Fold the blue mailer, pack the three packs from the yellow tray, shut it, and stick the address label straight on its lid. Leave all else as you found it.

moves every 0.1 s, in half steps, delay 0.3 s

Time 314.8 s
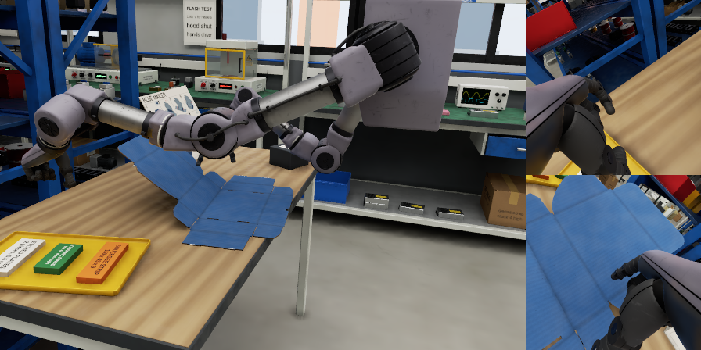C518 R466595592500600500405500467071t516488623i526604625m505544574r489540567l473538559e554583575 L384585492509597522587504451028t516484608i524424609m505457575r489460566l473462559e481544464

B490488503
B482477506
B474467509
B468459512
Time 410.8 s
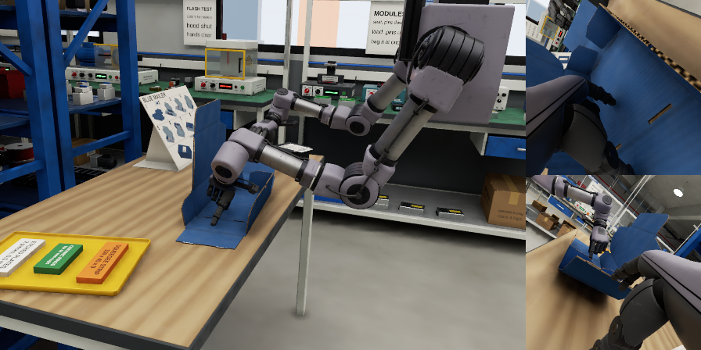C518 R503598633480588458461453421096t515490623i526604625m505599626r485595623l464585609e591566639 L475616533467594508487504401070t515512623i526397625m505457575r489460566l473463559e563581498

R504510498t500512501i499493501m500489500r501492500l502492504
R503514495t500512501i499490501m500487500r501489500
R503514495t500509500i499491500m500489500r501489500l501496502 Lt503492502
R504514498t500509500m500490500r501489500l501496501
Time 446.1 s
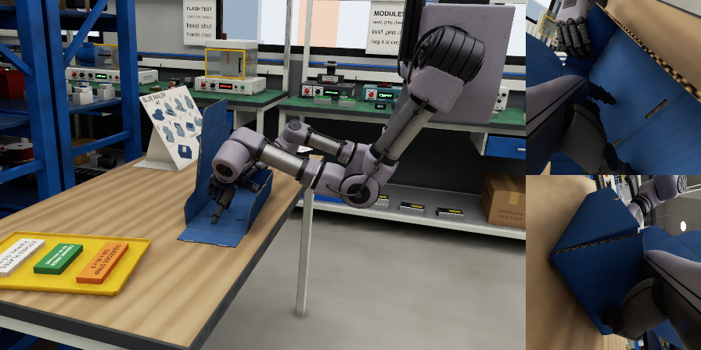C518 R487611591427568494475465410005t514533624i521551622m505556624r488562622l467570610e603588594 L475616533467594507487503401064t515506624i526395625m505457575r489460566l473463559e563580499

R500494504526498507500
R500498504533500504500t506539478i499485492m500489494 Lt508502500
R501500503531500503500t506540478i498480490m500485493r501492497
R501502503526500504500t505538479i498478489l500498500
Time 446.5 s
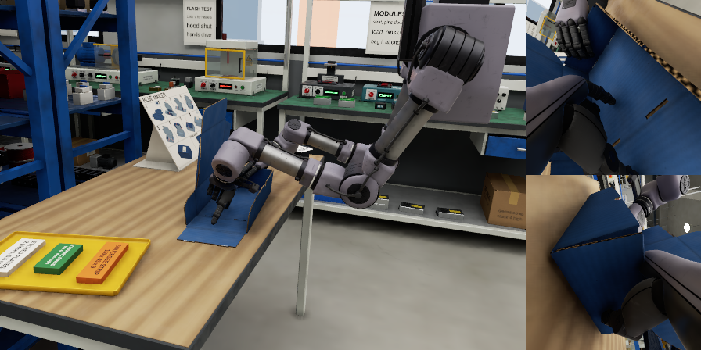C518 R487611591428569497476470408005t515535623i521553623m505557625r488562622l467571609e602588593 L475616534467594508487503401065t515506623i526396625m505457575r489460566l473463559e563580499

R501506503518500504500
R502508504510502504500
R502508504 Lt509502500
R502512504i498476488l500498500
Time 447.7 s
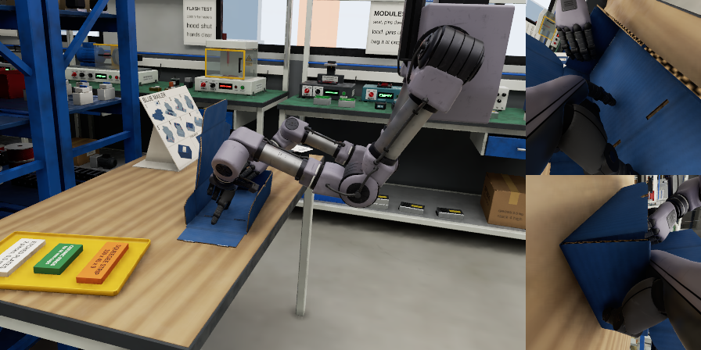C518 R487613592429569513476494403003t515538623i521555624m505557625r488559621l468564609e599587583 L475616534467594507487503401065t516508624i526397625m505457575r489460566l473463559e563580499

hold
hold
L507514485504518512500t505495502
L504498479510536525500t501491501i499509501
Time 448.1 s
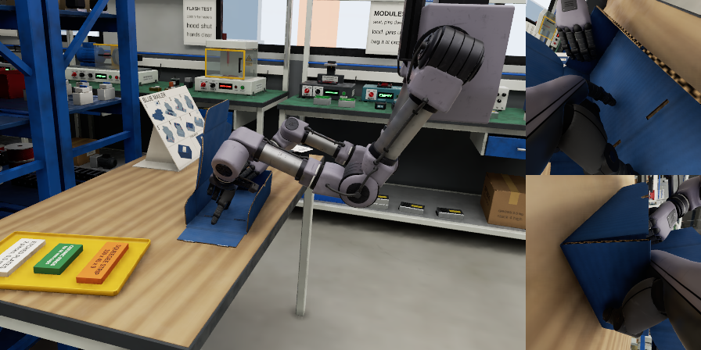C518 R487613592429570513476494403003t514538623i521556624m505557625r488559621l468564609e599588582 L475616534467594507487503401065t516508624i526397625m505457575r489460566l473463559e563580499

L497488470515544533500t497489500i500507500
L488480467520544536500t496489495i500505498
L478478456521542539500t498490490i500507494
L469484448519542538500t499490487i499509490
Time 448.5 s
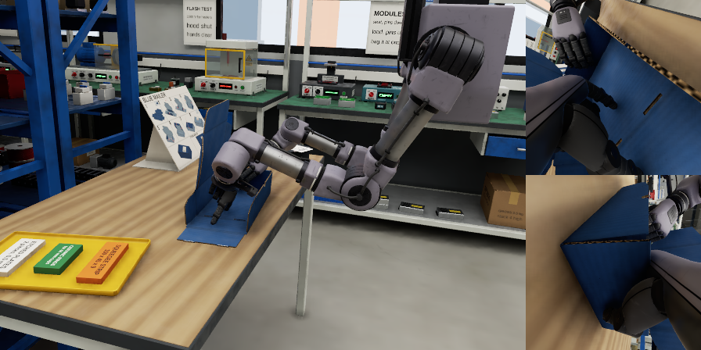C518 R487613592429570514475494403003t514538623i521556624m505557625r488559621l468564609e599588583 L475615532460591514474504404057t519504625i525406627m505457575r489460566l473463559e563581495

L448496447514540539500t500491488i500510487
L430508453508536537500t500496493i500505492
L426514476498526529500t500498496i500503493
L434516497492514521500t500497499i500504499m500500499
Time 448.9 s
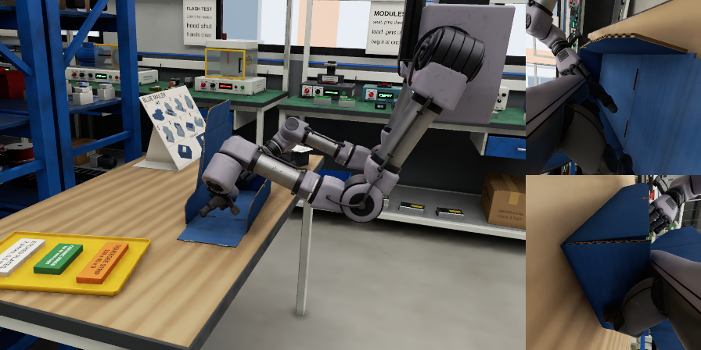C518 R487613592430570513475494403003t514538623i521556624m505557625r488559621l468564609e599588583 L470611525446574541443504418037t516489616i524416621m505457575r489460566l473463560e559582478

L463512508491506511500t501486497i499514496m500500497r500499498l500500498
Lt499500500i500501499m500499500r500500501l500499500
Lt499503500m500500501r500500501l500500501
Lt499507501l500500501
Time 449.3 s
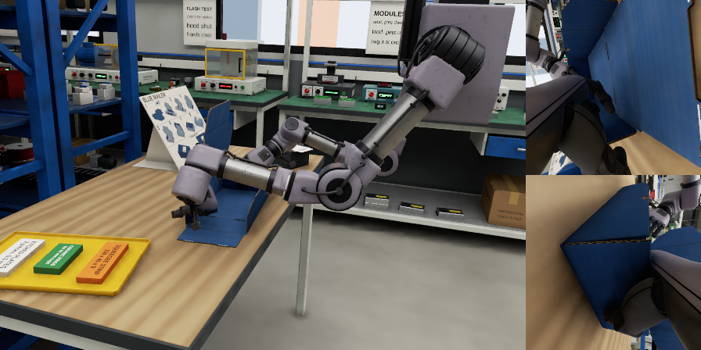C518 R487613592430570514475494403003t514538623i521556624m505557625r488559621l468564609e599588583 L454612519441561553429491431029t516484608i524422611m505457575r489460566l473463559e544572475

hold
hold
L502502501
hold
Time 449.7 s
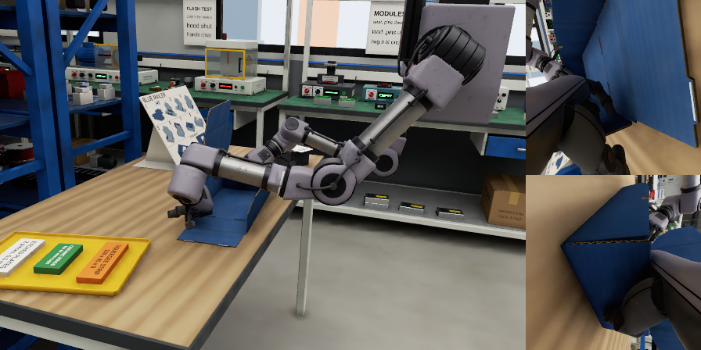C518 R487613592430570514475494403003t514538623i521556624m505557625r488559621l468564609e599588583 L453613520440561552428488431027t515482608i524424610m505457574r489460566l473462560e542571476

hold
L506502520500498500500
L512502538
L531498530
L543494510502498497500
L545494504508492486500
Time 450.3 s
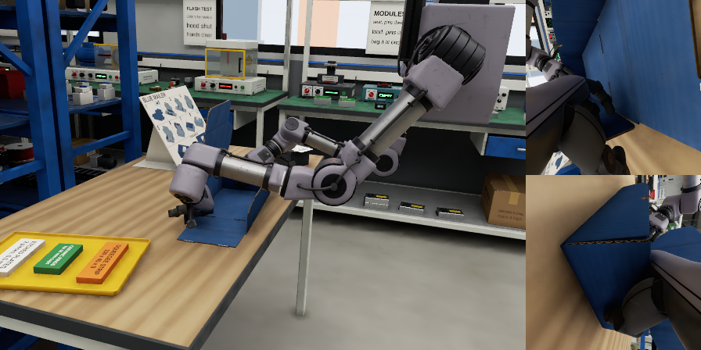C518 R487613592430570514475494403003t514538623i521556624m505557625r488559621l468564609e599588583 L454613523440561551429488431028t515483608i524424610m505457575r489460566l473462560e543572477

L533490508513488475500
L527490510516484470500
L526492511517484468500t501500500
L527492517516482470500
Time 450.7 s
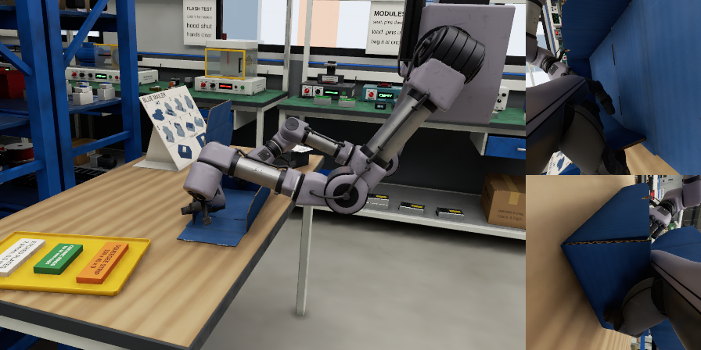C518 R487613592430570513475494403003t514538623i521556624m505557625r488559621l468564609e599588583 L462612526442563551431495428028t515484608i524424610m505457575r489460566l473463559e550577478

L526490523514482469500
L532494532515480472500
L533494541515480476500
L530496554513480480500
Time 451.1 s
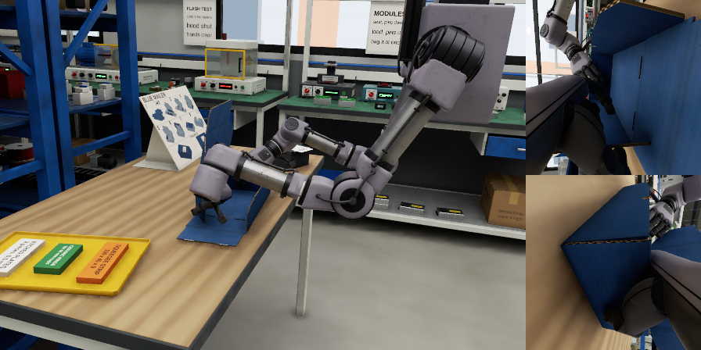C518 R487613592430570513475494403003t514538623i521556624m505557625r488559621l468564609e599588583 L467610529450570552443519420029t516484609i524424610m505457575r489460566l473463559e554579476

L521496565512482484500
L506498567510488495500t499499499
L491500567507494504500
L478502559504498509500
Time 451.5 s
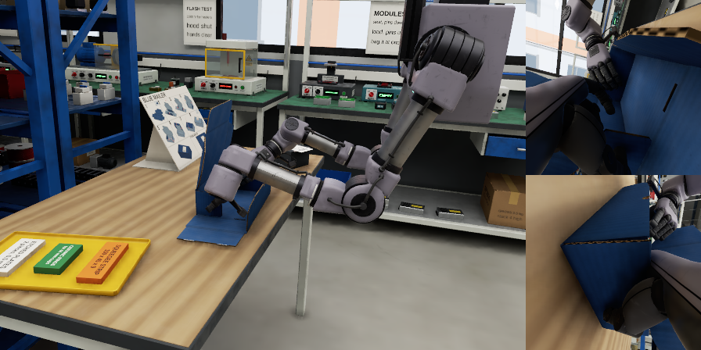C518 R487613592430570514475494403003t514538623i521556624m505557625r488559621l468564609e599588583 L473609538455573552460535415029t516484609i524424610m505457575r489460566l473463559e561582481

L475502545501498510500
L483502525t500499500
L495502509501500503500
hold
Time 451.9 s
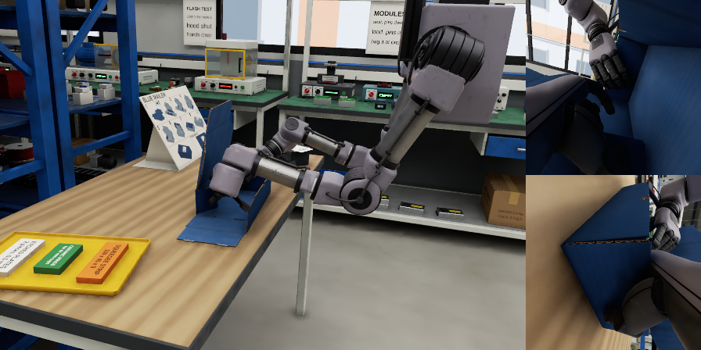C518 R487613592429570514475494403003t514538623i521556624m505557625r488559621l468564609e599588583 L471609552451569553463539416028t515483608i524424610m505457575r489460566l473463559e562582492

Lt500500501
hold
hold
hold
hold
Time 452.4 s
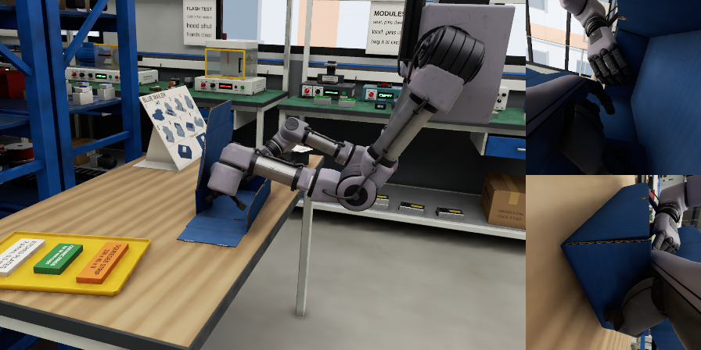C518 R487613592430570514475494403003t514538623i521556624m505557625r488559621l468564609e599588583 L469609554450568553462538416027t515483608i524424610m505457575r489460566l473463559e560580494

Lt500501500
hold
hold
hold
hold
hold
hold
Lt500501500
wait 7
L504500493t499500500
L520498463498500492500
L535498432497502486500
L527502413493508496500
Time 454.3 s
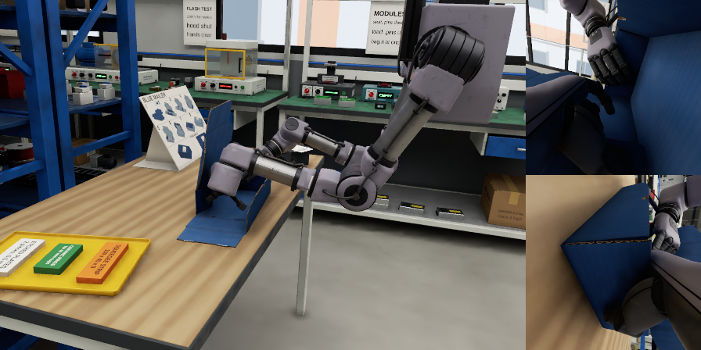C518 R487613592430570514475494403003t514538623i521556624m505557625r488559621l468564609e599588583 L469609554450568553462538416028t516484608i524424610m505457575r489460566l473463559e560580494

L510498410489516507500
L507474415490514508500t501500500
L510452431497508505500
L511464460499504502500
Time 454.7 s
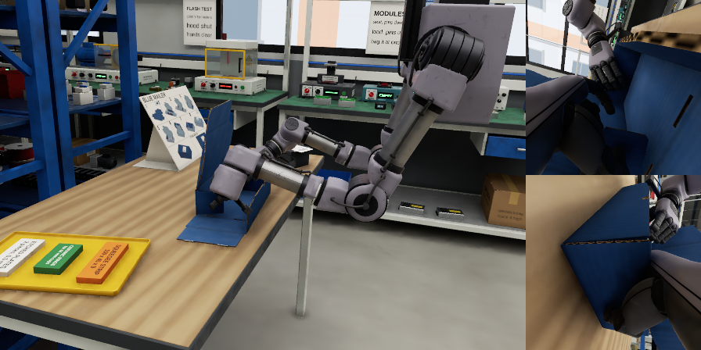C518 R487613592430570514475494403003t514538623i521556624m505557625r488559621l468564609e599588583 L474609539454572552460536415028t515484608i524424610m505457575r489460566l473463559e564583485

hold
L502500501
L500500500
hold
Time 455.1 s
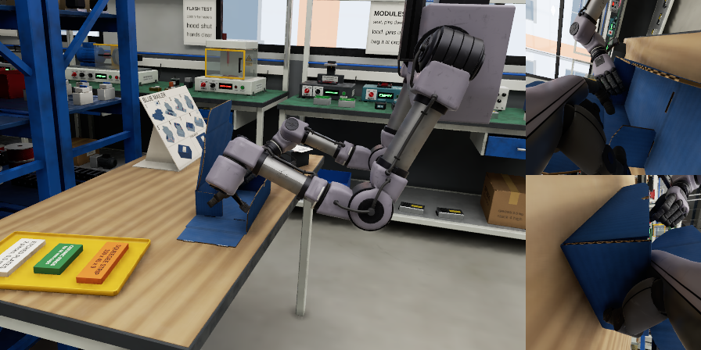C518 R487613592430570514475494403003t514538623i521556624m505557625r488559621l468564609e599588583 L476601527454572552454531417028t516484608i524424610m505457575r489460566l473463559e563583471

hold
L536476503504488482500
L572454504507476462500
L593460501504478451500
L596478496505484447500
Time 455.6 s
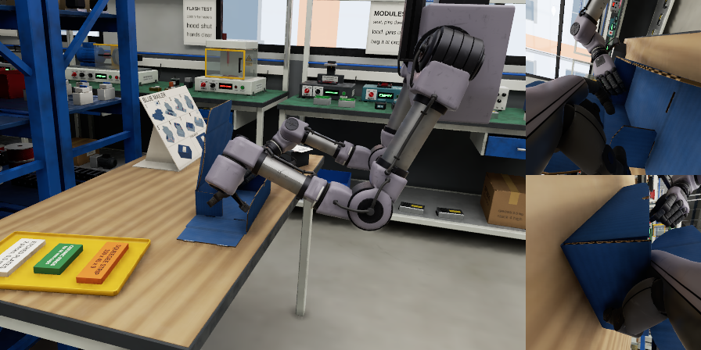C518 R487613592430570514475494403003t514538623i521556624m505557625r488559621l468564609e599588583 L476601527455573552456533416028t516484608i524424610m505457575r489460566l473463559e562583471

L585508484507490446500
L567538471511494448500
L534554464514492457500
L506556464516488470500
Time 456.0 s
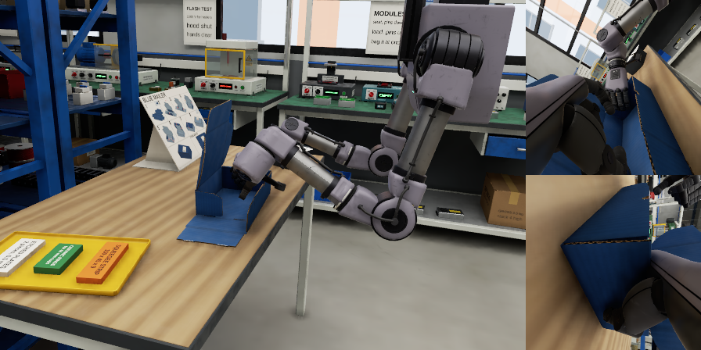C518 R487613592429570514475494403003t514538623i521556624m505557625r488559621l468564609e599588583 L496594527476584549483547413028t516484608i524424610m505457575r489460566l473463559e575587468

L499536476510490483500
L501514491
hold
L500500500
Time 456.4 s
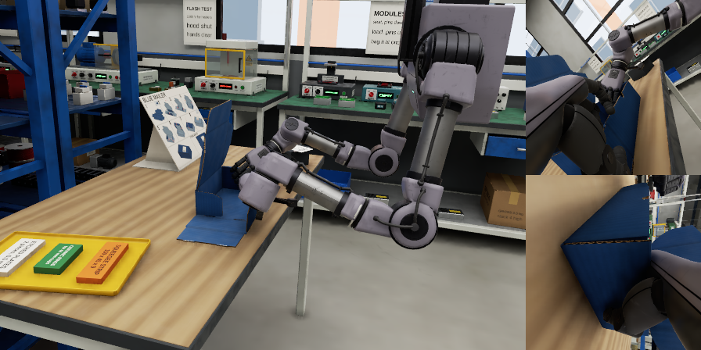C518 R487613592429570514475494403003t514538623i521556624m505557625r488559621l468564609e599588583 L503605520496582557504557418028t516484608i524424610m505457575r489460566l473463559e581586456

hold
hold
L476496501
L447494505
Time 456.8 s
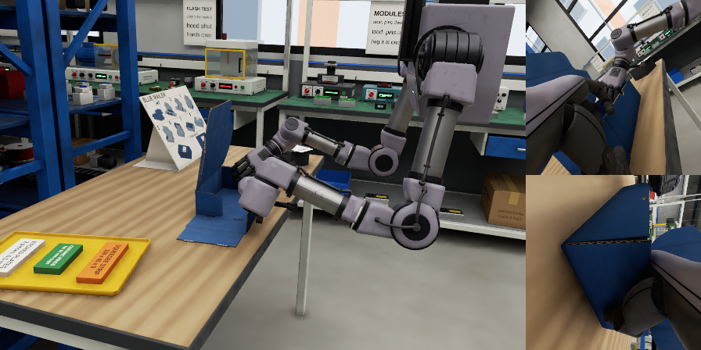C518 R487613592429570514475494403003t514538623i521556624m505557625r488559621l468564609e599588583 L503605520496582557505557418028t516484608i524424610m505457575r489460566l473463559e581586454

L437494515
L444496527
L451498538500500500500t499500500
L461500549
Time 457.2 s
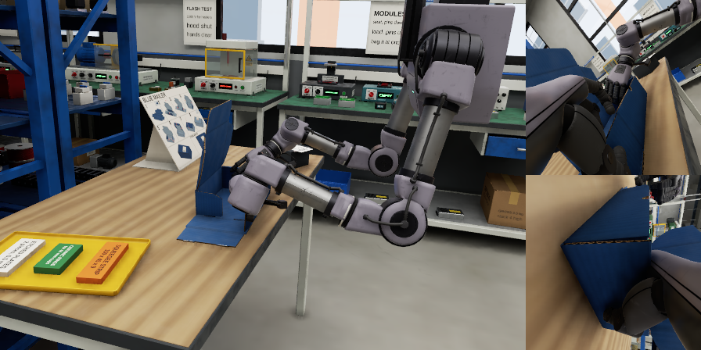C518 R487613592430570514475494403003t514538623i521556624m505557625r488559621l468564609e599587583 L495604521496582557505557418028t516484608i524424610m505457575r489460566l473463559e576585457

L474500557
L488500561500502500500t499499500
L505502561500510500500t499499500
L520502559499520502500
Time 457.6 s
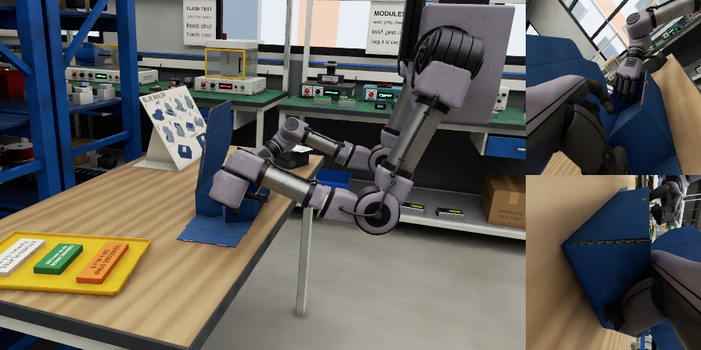C518 R487613592430570514475494403003t514538623i521556624m505557625r488559621l468564609e599588583 L485604529497582557505558418029t516484608i524424610m505457575r489460566l473463559e565584468

L536500552499528502500
L544500543500530500500
L547502531498528499500
L540500520498522499500
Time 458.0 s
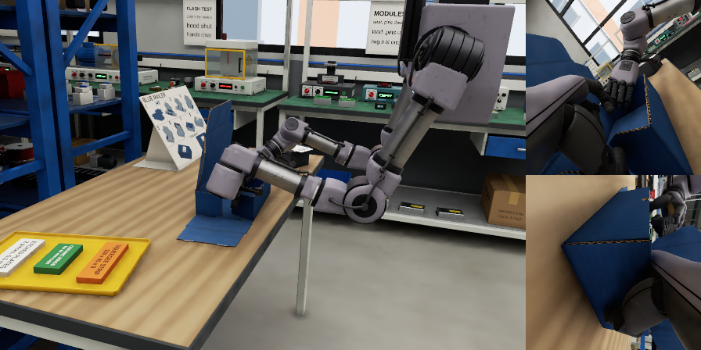C518 R487613592429570514475494403003t514539623i521556624m505557625r488559621l468564609e599588583 L487604542502582557496557418029t515484608i524424610m505457575r489460566l473463559e562583481

L525500508501512498500t501499500
hold
R503528502
hold
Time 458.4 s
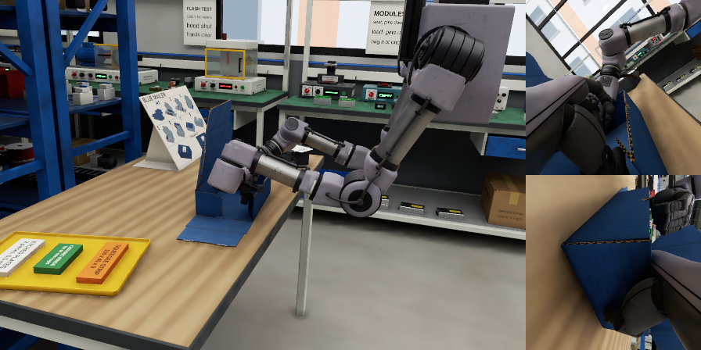C518 R487613592429570514475494403003t514539623i521556624m505557625r488559621l468564609e599588583 L496604548513582556481557420028t515484608i524424610m505457575r489460566l473463559e561582488

hold
hold
Lt501500500
hold
hold
Lt501500500
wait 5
